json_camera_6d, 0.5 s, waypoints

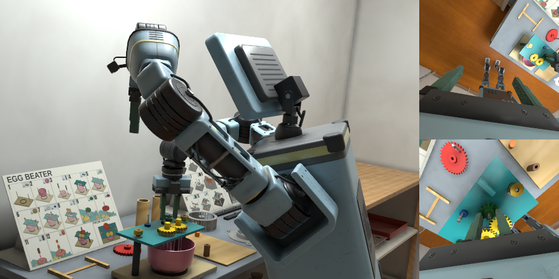R -128 236 1891, -9 98 16, 94 3 34, 30. L -159 -35 1449, -9 98 16, 26 -13 96, 110. Base. Camera 1544, 9 -98 -16
{"right": {"position": [-0.128, 0.236, 1.891], "rotation": [-0.331, -0.180, 0.926, 0.939, 0.034, 0.342], "gripper": 0.030}, "left": {"position": [-0.159, -0.035, 1.449], "rotation": [-0.961, -0.129, 0.243, 0.260, -0.132, 0.957], "gripper": 0.110}, "base": [0.000, 0.000, 0.000]}

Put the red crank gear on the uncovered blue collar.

{"right": {"position": [-0.182, 0.207, 1.934], "rotation": [-0.098, -0.168, 0.981, 0.991, 0.079, 0.112], "gripper": 0.034}, "left": {"position": [-0.158, -0.035, 1.449], "rotation": [-0.961, -0.130, 0.243, 0.260, -0.132, 0.957], "gripper": 0.110}, "base": [0.000, 0.000, 0.000]}
